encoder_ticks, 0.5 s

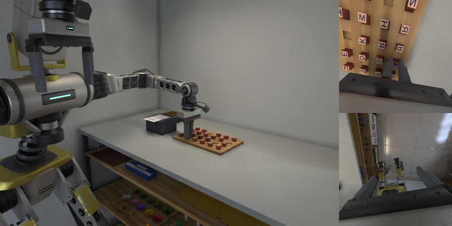R joints 151 36 -108 104 -39 99 -116, 313 -135 336, 0 0 -100, 0 -100 0, 110. L joints 103 90 -108 105 -92 85 -3, 352 463 32, 0 0 -100, -32 -95 0, 15. Torso joints 293. Base. Camera 724 -478 396, -43 87 -25, 89 45 0
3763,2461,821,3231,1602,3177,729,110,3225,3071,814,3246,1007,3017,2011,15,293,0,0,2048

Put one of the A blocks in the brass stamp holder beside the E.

3763,2461,821,3231,1602,3177,729,110,3275,3109,901,3235,1030,3151,2100,0,293,0,0,2048
